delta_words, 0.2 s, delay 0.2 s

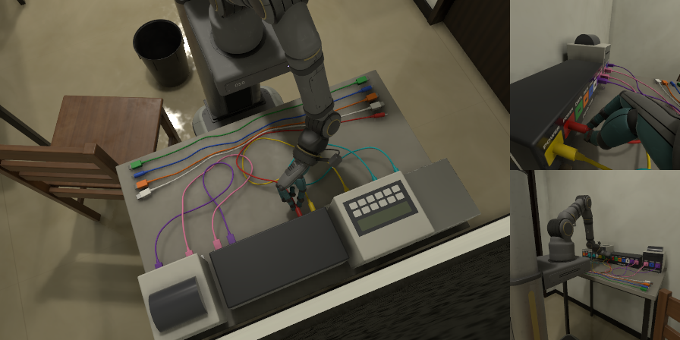R 53 920 247, 20 75 -63, -95 0 -30, 0, tips 9 31 104, 14 45 106, 5 37 55. Base. Camera 974, -5 94 35, 100 5 0

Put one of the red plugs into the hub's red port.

R left 2 up 10 away 13 ccw 6 open 4t504494500i499509498m500499508 B500500500
